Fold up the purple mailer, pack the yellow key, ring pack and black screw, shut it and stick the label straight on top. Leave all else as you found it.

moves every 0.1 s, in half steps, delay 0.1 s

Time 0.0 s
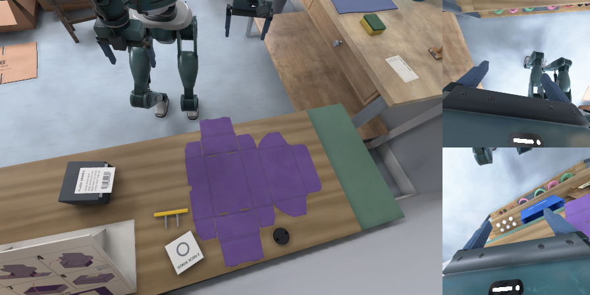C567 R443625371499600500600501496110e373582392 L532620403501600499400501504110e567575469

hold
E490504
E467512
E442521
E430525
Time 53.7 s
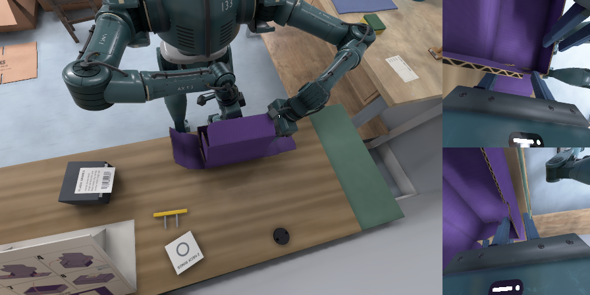C567 R526657342533594491479516596030e441591322 L550656329461592492480500598065e619609390

R391438504497488501500e378466527
R377458503496476503470e360492535
R373470499491456504500e351508548
R376476494486438504500e353522565
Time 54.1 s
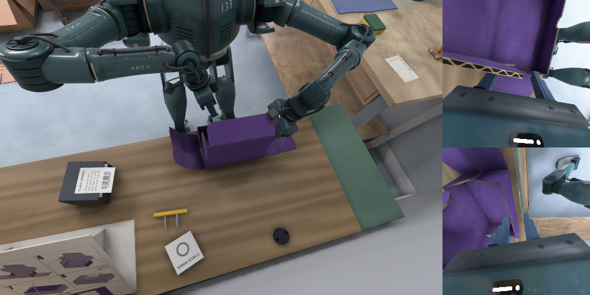C567 R502645343534594491467521592026e416584327 L550656329461592492480500598065e619609390

R382484479485430503500e362540577
R390492460483430502500e381548583
R400502445483432502500e407544579
R408508431484432500500
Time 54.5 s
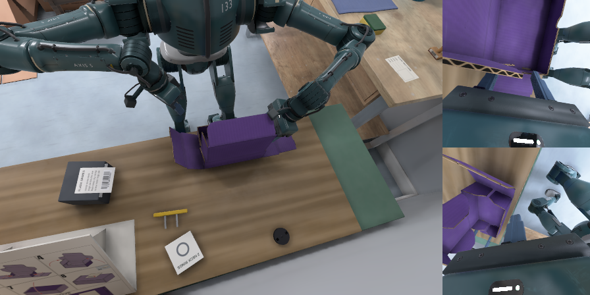C567 R477641337536593497427530561000e386591343 L550656329461592492480500598065e619609390

R421514416484432500500
R436518401482432499500
R457524387481430497500
R481528380481430494500
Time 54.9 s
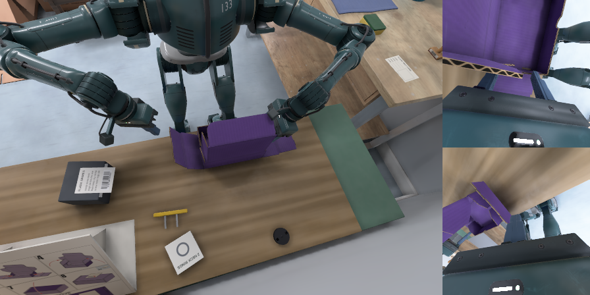C567 R461644318536593504407536512000e376599353 L550656329461592492480500598065e619609390

R497522414486452497500e529500464
R502512462494480499500
hold
hold
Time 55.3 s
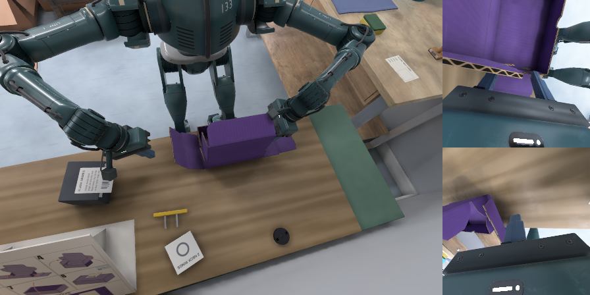C567 R460648304537593508409538483000e381599346 L550656329461592492480500598065e619609390

hold
hold
R509548496501496485500
R523586496505494471500
R545570504508496465500 L502518496
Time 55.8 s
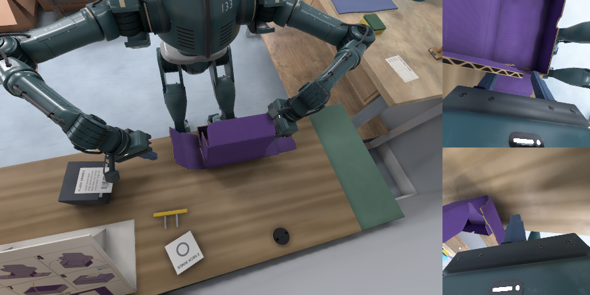C567 R461651304541591508411542481000e381601347 L550656329461592492480500598065e619609390

R568526512508498465500
R566484513505500478500e513502484
R552456510501500494514
R547450510496500500500
